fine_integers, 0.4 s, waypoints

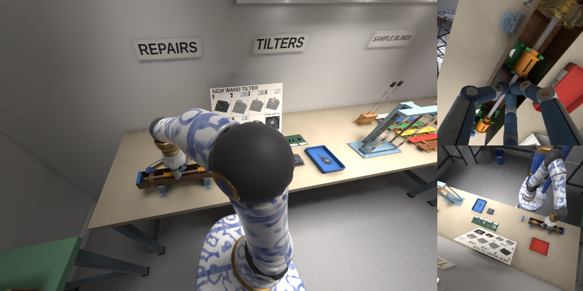R 399 229 938, 10 0 -99, 99 0 10, 2, tips 0 -10 145, 7 5 145, -7 5 144. Base. Head -11 46. Camera 19 135 1460, 68 -14 -72, -20 -98 0
39949,22895,93757,21717,21699,1117,193,0,-1009,14485,653,526,14481,-657,527,14433,0,0,0,-1998,7979

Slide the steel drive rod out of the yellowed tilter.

39807,19451,93433,21881,21513,1041,0,0,-714,14342,302,156,14265,-406,259,14260,0,-5,-1,-2033,7980
